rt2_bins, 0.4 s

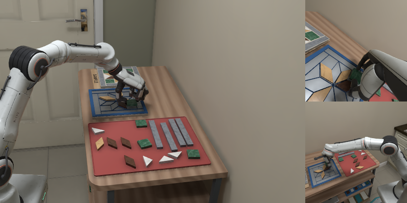R 487 589 36, 0 0 -100, 98 22 0, 23, tips 24 36 155, 24 97 157, 9 64 89, -14 61 80, -31 59 72. Base. Camera 520 -858 891, 4 86 -50, 100 -1 6

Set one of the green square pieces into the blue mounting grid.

0 127 128 122 128 128 126 240 128 128 128 128 128 128 128 128 128 128 128 128 128 128 128 128 128 128
